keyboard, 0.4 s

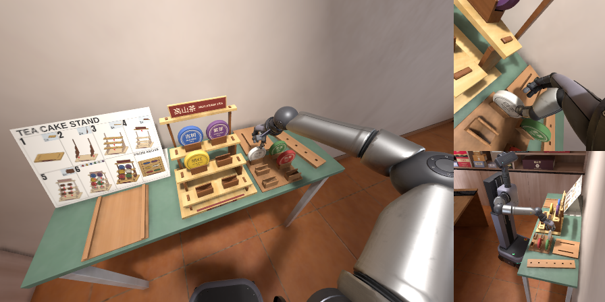R 132 428 472, 1 100 -1, -34 1 94, 28, tips 12 19 105, 20 59 105, 6 59 106, -8 34 55. Base. Head -5 45. Camera 559, 0 71 71, 100 0 0

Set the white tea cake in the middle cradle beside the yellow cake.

> w1
